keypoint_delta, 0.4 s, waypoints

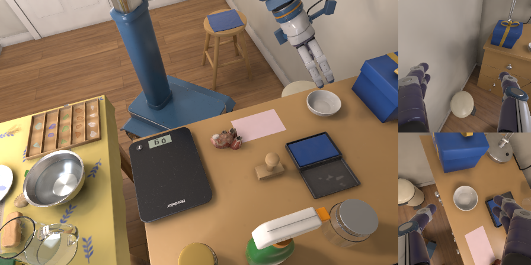R 239 436 467, 51 81 -28, -5 -29 -96, 106, tips 0 -62 145, 12 61 147, -12 61 147. L 386 368 887, 62 53 -58, -73 11 -67, 126, tips 0 75 145, 12 -74 147, -12 -74 147. Camera 556, -9 82 56, 99 11 0

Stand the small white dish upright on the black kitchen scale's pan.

R526516501543478446416515480t500500500i500500500m500501500 L500500500500500499500500500
